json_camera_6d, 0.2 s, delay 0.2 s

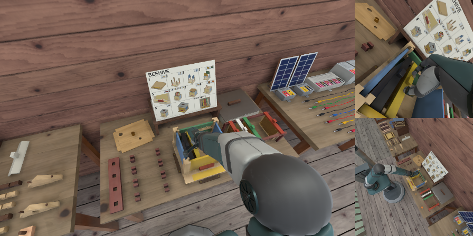R 84 124 795, 12 58 81, -29 -76 58, 25, tips 15 19 124, 15 75 126, 6 43 72. Base. Head 70 53. Camera 873, 0 -61 -80
{"arm": {"position": [0.084, 0.124, 0.795], "rotation": [-0.949, 0.304, -0.081, -0.292, -0.759, 0.582], "gripper": 0.025, "thumb": [0.015, 0.019, 0.124], "index": [0.015, 0.075, 0.126], "middle": [0.006, 0.043, 0.072]}, "base": [0.000, 0.000, 0.000], "head": [1.217, 0.919]}

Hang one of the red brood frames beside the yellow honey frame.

{"arm": {"position": [0.084, 0.119, 0.786], "rotation": [-0.949, 0.303, -0.083, -0.293, -0.759, 0.582], "gripper": 0.025, "thumb": [0.015, 0.019, 0.124], "index": [0.015, 0.074, 0.126], "middle": [0.007, 0.043, 0.075]}, "base": [0.000, 0.000, -0.001], "head": [1.216, 0.919]}
